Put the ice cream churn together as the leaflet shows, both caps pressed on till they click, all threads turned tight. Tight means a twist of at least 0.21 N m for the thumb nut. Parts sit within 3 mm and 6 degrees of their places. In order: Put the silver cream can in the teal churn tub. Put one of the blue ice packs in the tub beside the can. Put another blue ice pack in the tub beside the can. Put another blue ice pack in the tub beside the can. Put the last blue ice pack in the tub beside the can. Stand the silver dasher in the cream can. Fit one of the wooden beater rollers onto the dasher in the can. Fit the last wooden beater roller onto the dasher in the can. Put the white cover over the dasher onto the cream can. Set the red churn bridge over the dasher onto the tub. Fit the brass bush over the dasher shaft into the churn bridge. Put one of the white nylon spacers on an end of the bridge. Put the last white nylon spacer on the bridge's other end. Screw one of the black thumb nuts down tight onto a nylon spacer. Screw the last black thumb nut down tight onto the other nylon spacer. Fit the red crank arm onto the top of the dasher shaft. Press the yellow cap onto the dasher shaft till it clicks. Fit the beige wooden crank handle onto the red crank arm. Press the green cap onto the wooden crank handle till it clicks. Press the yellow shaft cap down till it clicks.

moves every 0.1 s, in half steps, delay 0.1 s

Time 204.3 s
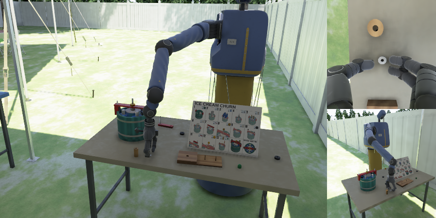C521 R483698604500600500519500598034t500471658i515527660m485527660e504559700

R503508503
R503508503
R503508503
R503508503
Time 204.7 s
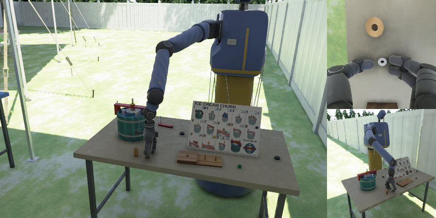C521 R483700604500600500519500598034t500471658i515527660m485527660e505561700

R501508503
R501508503
R503506503
R503494503
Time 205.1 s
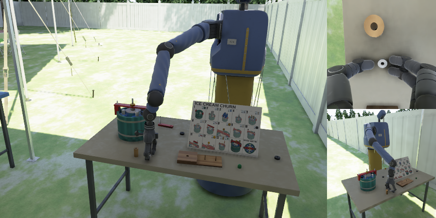C521 R483702604500600500519500598034t500471658i515527660m485527660e507563699

hold
hold
hold
hold
hold
